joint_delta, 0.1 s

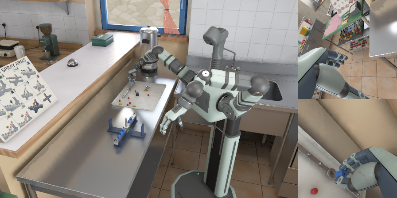R joints 140 48 -78 74 -44 -7 1, 276 -751 119, 0 1 -100, 67 -74 -1, 12, tips 13 26 105, 19 51 105, 5 51 106, -8 36 47. L joints 167 39 38 102 60 -24 -34, 494 266 354, 0 0 -100, -100 0 0, 81, tips 13 10 103, 18 -89 104, 3 -89 105, -11 -90 102. Torso joints 730. Base. Camera 975 1039 1005, -38 -79 -49, -90 43 0

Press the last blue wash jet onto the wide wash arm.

R464430565539547504541488t500510497i499496499m501496499r500499501 L501501500500500500500500 B500500500
